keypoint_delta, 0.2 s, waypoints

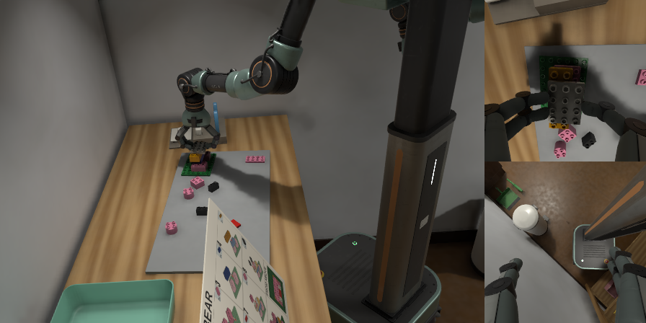R 548 636 1432, 27 94 -21, -69 3 -72, 126, tips 0 -75 146, 12 74 147, -12 74 147. L -192 765 1278, -3 100 1, 99 3 -12, 41, tips 0 30 128, 12 -29 129, -12 -29 128. Base. Camera 839, -4 54 84, 100 7 0

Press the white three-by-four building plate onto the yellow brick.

R498500500m500500500 L501504499486500502516501499t500495499i500504500m500504500 B500500500
